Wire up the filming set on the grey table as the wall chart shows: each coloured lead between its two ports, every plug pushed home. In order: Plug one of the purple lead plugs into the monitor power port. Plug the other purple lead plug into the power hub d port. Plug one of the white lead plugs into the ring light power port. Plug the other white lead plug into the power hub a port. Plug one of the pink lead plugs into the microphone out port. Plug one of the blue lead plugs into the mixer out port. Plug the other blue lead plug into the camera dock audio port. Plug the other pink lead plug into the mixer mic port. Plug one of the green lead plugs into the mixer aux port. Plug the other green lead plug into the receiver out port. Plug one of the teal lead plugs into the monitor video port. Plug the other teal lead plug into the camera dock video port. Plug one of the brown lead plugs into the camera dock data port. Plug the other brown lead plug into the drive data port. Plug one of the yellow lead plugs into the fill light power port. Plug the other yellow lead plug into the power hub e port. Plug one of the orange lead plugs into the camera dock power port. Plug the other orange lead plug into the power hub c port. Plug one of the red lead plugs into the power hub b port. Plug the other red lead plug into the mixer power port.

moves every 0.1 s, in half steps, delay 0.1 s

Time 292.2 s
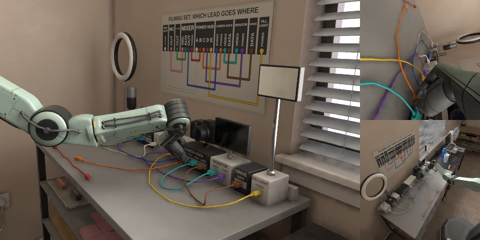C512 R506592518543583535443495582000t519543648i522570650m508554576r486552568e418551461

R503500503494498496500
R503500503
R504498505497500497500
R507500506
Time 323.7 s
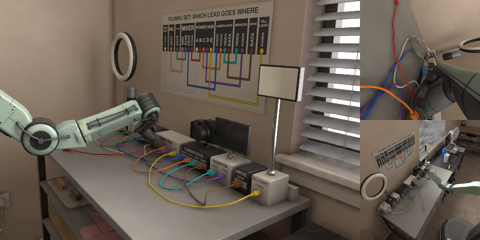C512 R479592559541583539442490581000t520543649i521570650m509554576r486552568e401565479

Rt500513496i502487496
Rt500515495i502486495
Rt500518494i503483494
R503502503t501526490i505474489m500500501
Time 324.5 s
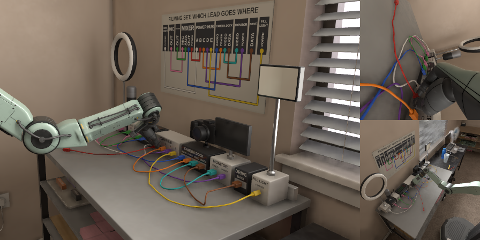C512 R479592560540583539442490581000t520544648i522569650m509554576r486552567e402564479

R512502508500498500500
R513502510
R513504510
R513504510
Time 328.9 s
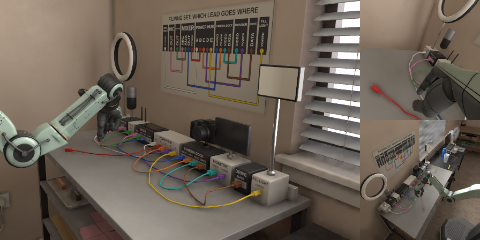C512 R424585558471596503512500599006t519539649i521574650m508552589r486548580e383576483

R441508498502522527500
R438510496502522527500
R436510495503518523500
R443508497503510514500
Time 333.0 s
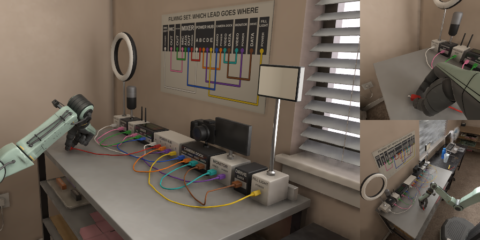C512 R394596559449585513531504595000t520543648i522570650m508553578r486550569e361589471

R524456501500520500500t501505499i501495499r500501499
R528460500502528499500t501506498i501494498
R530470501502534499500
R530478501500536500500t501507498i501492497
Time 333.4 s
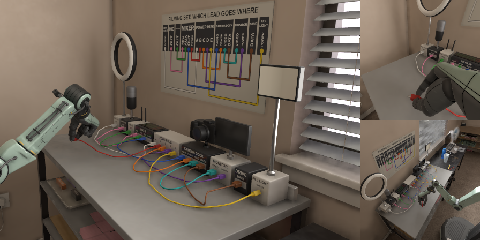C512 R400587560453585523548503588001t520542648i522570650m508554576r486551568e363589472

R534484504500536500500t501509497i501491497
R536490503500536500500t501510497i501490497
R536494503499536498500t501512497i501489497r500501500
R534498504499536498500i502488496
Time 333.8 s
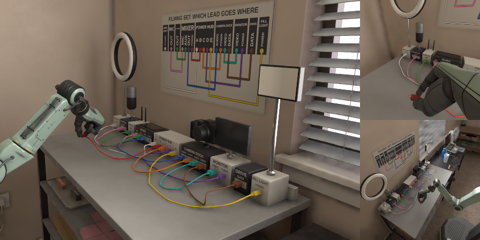C512 R408584561460585535570504571000t520543648i522570650m508554576r486551568e361589471

R532500505501536497500t501512496
R531500503501536497500t501513496i502486495
R529500503500536500500
R530502505500536500500
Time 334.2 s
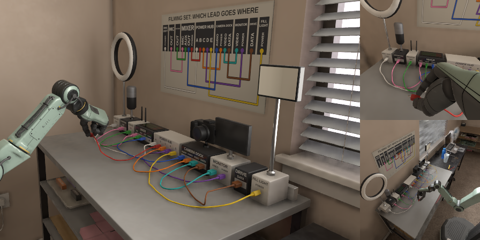C512 R416583562472585545587503549000t520543648i521570650m508554576r486552568e359590471

R529502503499536498500
R527500504499536498500
R527500504501536497500
R526502505501536497500
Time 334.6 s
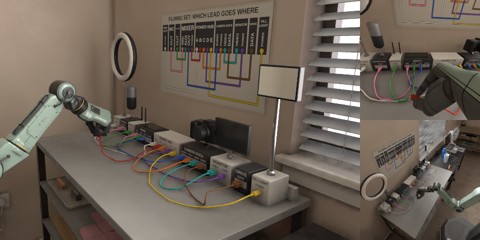C512 R424584563488585551598502519000t520543648i521569650m508554576r486552568e357590473

R526502507499536498500t502511497i502489497
R528500506499536498500t502512496i502488496
R528502506500536500500t502513496i502487496
R528502506500536500500
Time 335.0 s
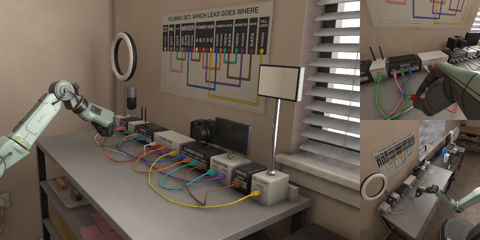C512 R430584564501585553600502495000t520543648i522570650m508554576r486552568e357589476

R528502506497536499500
R529502508497536499500
R529502508499536498500
R529502508499536498500
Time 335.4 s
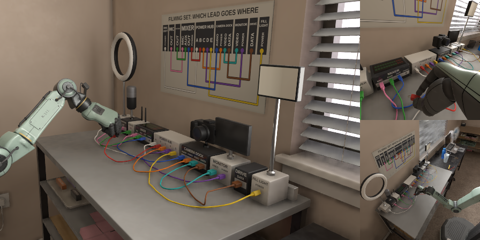C512 R437584566516585550595502468000t520543648i521570650m508554576r486552568e358586483

R532502509499536498500
R533502508500536500500
R534504510500536500500
R537506511499536498500
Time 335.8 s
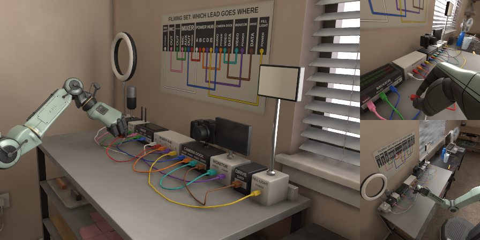C512 R446585567531585543580501440000t520543648i521570650m508554576r486552568e362580494

R537508513497536499500
R537512518498536501500
R536514520500534500500
R536518520500530500500
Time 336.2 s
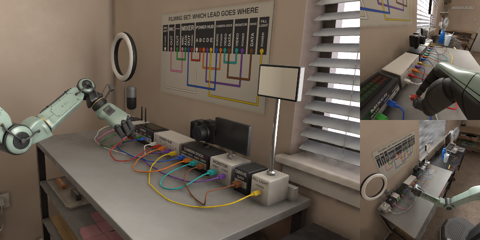C512 R454587570540585533563500422000t520543648i521570650m508554576r486552568e367574502

R534520521500524500500
R530520521500514500500
R521516515
hold
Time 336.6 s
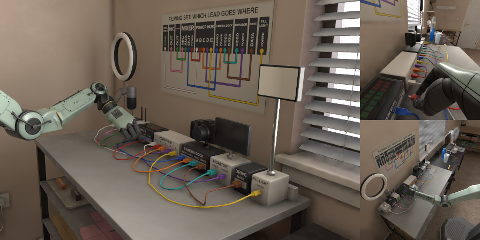C512 R461592574545585526550500414000t520543648i521570650m508554576r486552568e373564511

R500500500t501511497i502488496
Rt501506498i501493497m500500499
Rt501505499i501494498m500500501
R503500503t501506498
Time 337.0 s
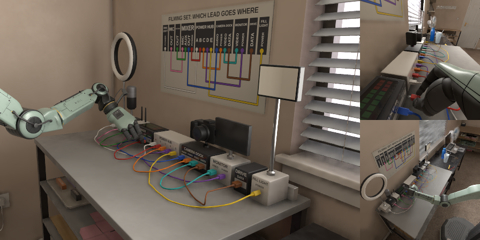C512 R461592575545585527550500414000t520542648i521570650m508554576r486552568e373563512

R509500505500498500500t501507498i501493498m500500501
R512500508
R510500509502498499500m500500499
R509498507
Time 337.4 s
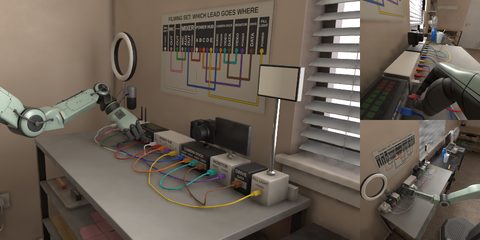C512 R464592576545585528552501414000t520543648i521570650m508554576r486552568e374561513

R509500505
R507500506
Rt502508498i502491497
Rt503510497i502489496
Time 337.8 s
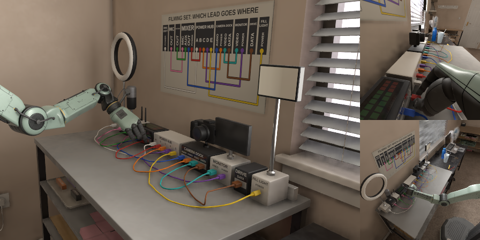C512 R465592577545585528552501414000t519543648i521570650m508554576r486552568e375560514

Rt503511497i502488496
Rt503513496i502486496
R503500503499500498500t504521493i504479492m500500501
R504500505499504498500t505527489i505473488
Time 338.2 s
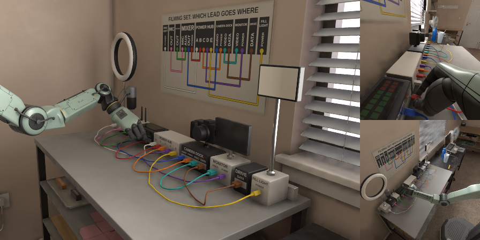C512 R465592577545585528552501414000t519543648i522570650m508554576r486552568e375560514

R506502509502508499500
R508502510503512497500i504472487m500500499
R508504510501512497500
R509504512501512497500t507526490i505472488
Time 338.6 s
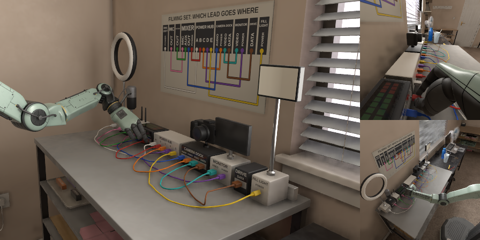C512 R465592578549584524544500410000t517545647i522570650m508554576r486552568e376556517

R509502512503512497500
R511504513503510497500
R511504513502508499500t509524490i504471487
hold
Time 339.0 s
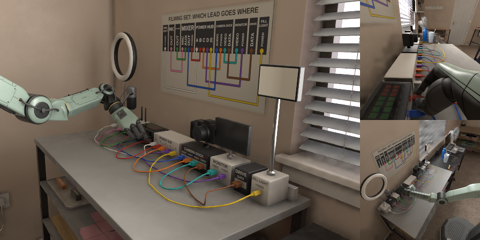C512 R466592579552583521537500407000t516546647i523570650m508554576r486552568e377552520

hold
Rt511524490
hold
R506504504500496500500t511520493i503476490
R504502500500488500500t511516495i503479492
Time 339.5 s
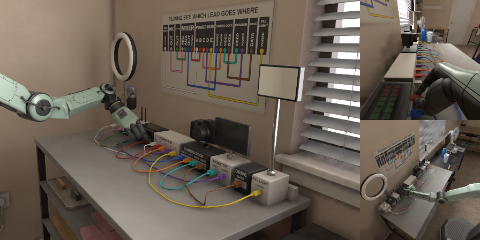C512 R466592579552583521536501407000t516546647i522570650m508554576r486552568e378551521

R501502497499484503500t511514496i503482494
R500502496499484503500t510513496i502484494
R500500496499488503500t509513496i502485495
Rt508513496i502487495
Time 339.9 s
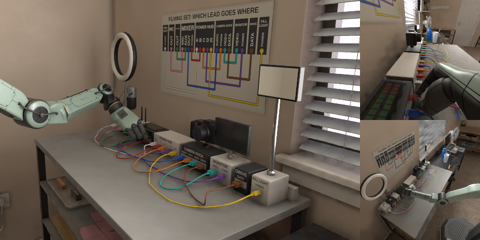C512 R466592578548584526546501411000t519543648i521570650m508554576r486552568e376557516

Rt507513496i502488496
R500500500t507512496
hold
Rt503506498i500494498
R503500501t499500500i499500500
Ri500501500
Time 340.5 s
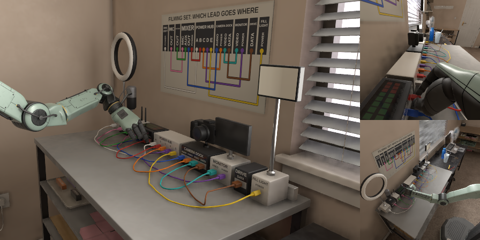C512 R466592578547584526547500412000t520542648i521570650m508554576r486552568e376557516

R500498500t500499500
R499496498i500501500
R497492497t501499500
R493488494t501499500i500502500
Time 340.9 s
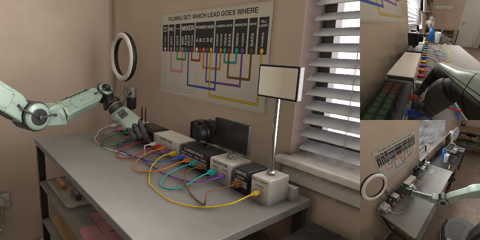C512 R466592578547584526547501412003t519541648i521571650m508554576r486552568e376557516

R488484492t501499500i500501500
R487484490t500499500i500501500m500499506r500498505
R487486490t500499500m500499505r500497508
R490488491m500499509r500497508
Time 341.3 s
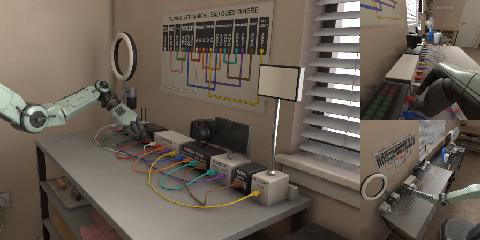C512 R463588576547584526547501412004t520540649i521573650m508553579r486551570e375560514

Rr500499506
Rm500501505r500500504
Rm500500503r500500503
Rm499500503
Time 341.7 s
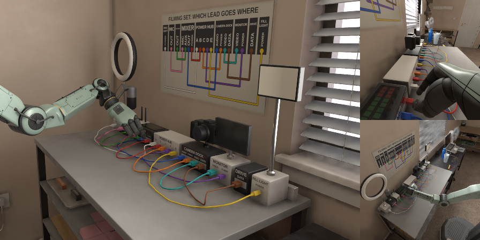C512 R462587575547584526547501412005t520539648i521573650m508553586r486549578e374560514

R498494490500496500500t500497500i499504500
R493480471500490500500t500493500i499507500m500500502
R490472454500484500500t500490500i499510500
R492468447500478500500t500489500i499511500m500500501
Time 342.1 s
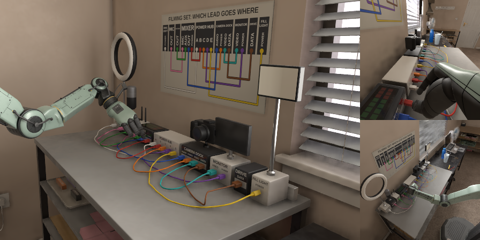C512 R462585573546584528551501414009t520536649i521576650m508552589r486549579e373564511

R491468445500474500500t500491500i499509500
R491466444500470500500
R492464441499468498500
R491462439499468498500
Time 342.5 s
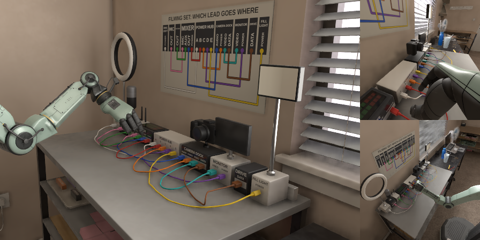C512 R459578561540584537567501426026t519525649i520588650m508552590r486549579e370574499

R488462438500470500500
R489464440500474500500
R491466445500480500500
R493472455500490500500
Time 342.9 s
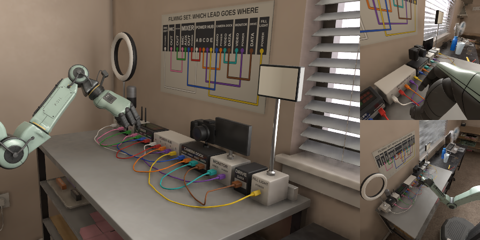C512 R456569548531584545582500443027t519524649i520588650m508552590r486549579e369581488

R494482468
R497490486
hold
R500500500
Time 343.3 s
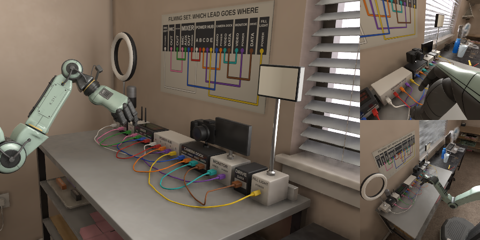C512 R455565541529584546585500447027t519524649i520588650m508552590r486549579e370582485

hold
hold
hold
R500500500500498500500
hold
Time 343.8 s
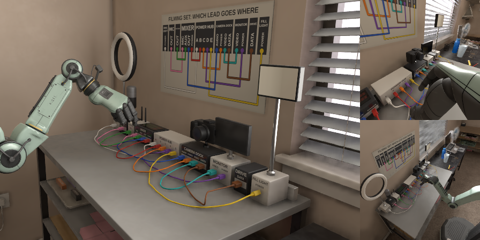C512 R455565541529584546585500447027t519524649i520588650m508552590r486549579e370582485

hold
hold
hold
hold
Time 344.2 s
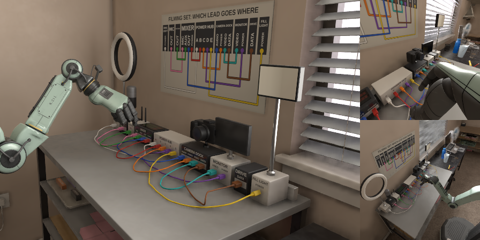C512 R455565541528584546585500447027t519524649i520588650m508552590r486549579e370582485

hold
hold
hold
hold
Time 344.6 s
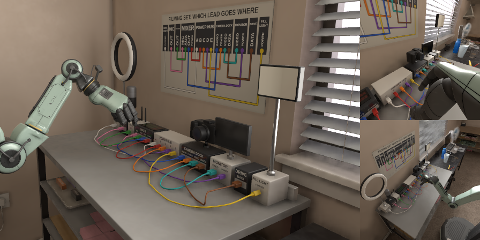C512 R455565541528584546585500447027t519524649i520588650m508552590r486549579e370582485

done
